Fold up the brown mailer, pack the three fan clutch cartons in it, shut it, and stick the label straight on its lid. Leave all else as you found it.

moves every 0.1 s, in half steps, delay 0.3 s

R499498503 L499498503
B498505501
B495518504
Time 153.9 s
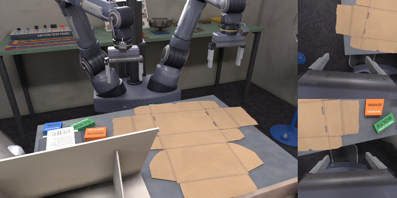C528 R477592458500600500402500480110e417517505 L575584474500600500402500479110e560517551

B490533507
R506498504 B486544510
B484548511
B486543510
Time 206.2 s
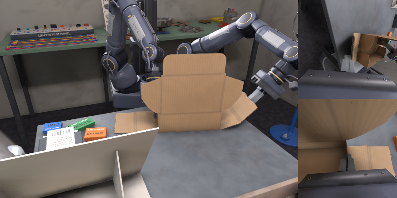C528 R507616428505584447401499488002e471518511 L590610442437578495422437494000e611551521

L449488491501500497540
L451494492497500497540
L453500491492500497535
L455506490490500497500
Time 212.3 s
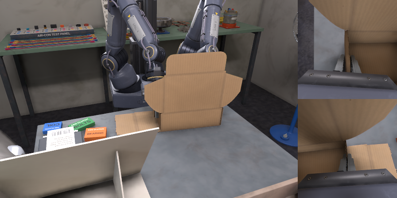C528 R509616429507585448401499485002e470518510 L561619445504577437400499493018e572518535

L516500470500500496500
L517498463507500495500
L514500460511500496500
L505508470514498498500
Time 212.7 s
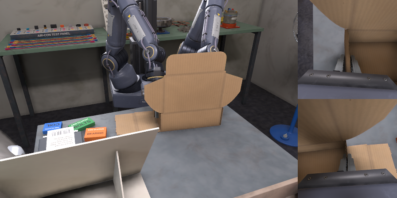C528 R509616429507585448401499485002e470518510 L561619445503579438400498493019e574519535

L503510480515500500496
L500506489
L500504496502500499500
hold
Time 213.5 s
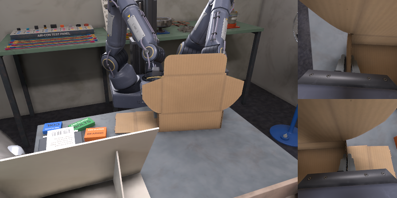C528 R508616429506585447401499487002e470518510 L563620437504587450400500493015e579524527

hold
hold
L503502501501502502497
hold
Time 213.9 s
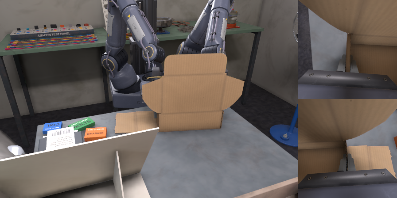C528 R508616429506585447401499487002e470518510 L562620437504587450400501493009e579524527

hold
L501514502
L501524502
L501532502
L501538502
L501540502
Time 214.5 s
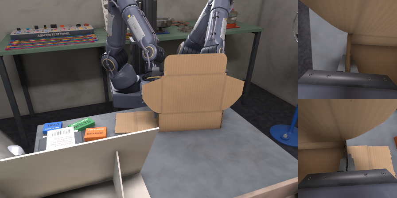C528 R508616429506585447401499487002e470518510 L562620437505587450400501492008e578524527

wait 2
L501544502
L501548502
R490530502504502511500 L501550502
hold
R490532502
hold
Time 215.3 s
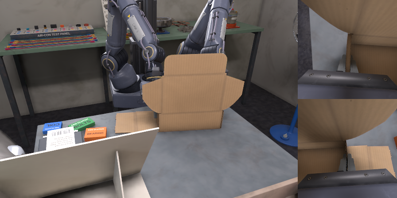C528 R508616429506585448401499487002e470518510 L562620437505587450400501491008e578524526

hold
hold
L501548502500504500507
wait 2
R489532500
L503534501
L503524512491500499500
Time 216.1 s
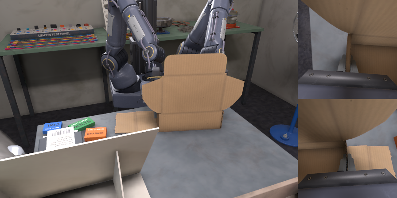C528 R508616429506585448401499487002e470518510 L562621437505587450400501491013e578524526

L503514524486498497500
L502510538481498497500
L501512540475500497497
L502526536476504499500
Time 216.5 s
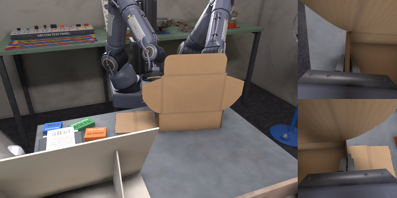C528 R508616429506585448401499487002e470518510 L562622438502588453400499493016e580525526

L504538526478504500500
R501502497500500500500 L501502497500500500500e500500500
L496504495505502502500 B500500500
hold
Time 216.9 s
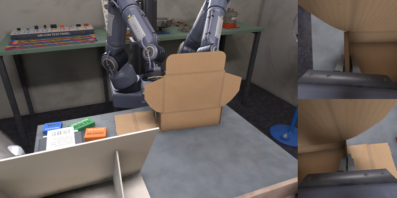C528 R509616430507585448401499485002e470518510 L561621444506585448400501490017e576521531

hold
hold
L508502493488502496507
L507502495
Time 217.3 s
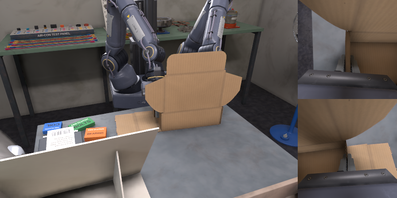C528 R509616429508585448401500484002e469518511 L562621444505587450401498487014e578522532

hold
hold
hold
hold
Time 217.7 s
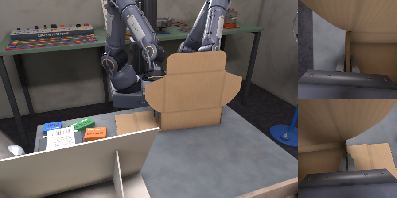C528 R509616429508585448401500484002e469518511 L562621444505585448401499488014e577521532

L506506500496502500500
hold
hold
hold
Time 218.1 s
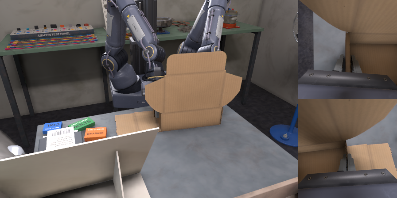C528 R509616429508585448401500484002e469518510 L562620443506584447401499488021e576521532

hold
R496506500
R496510500
R501498502500500500500 L501498502500500500500
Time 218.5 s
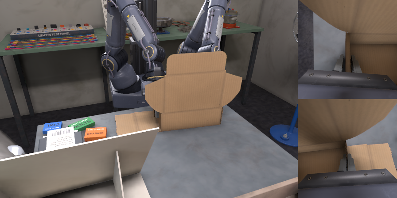C528 R509616429508585448401500484002e469518510 L562620443506584446401499488021e576521532

R498498501
hold
R498500501
R498500501498502501500 L499502503
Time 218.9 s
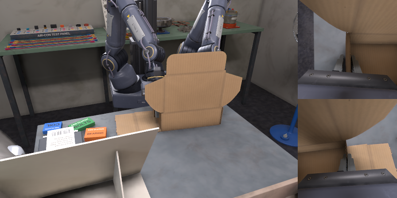C528 R509616429508585449401500484002e469518510 L562620443506585447401499488021e577521532

hold
R498500501
R497502499
R497508499
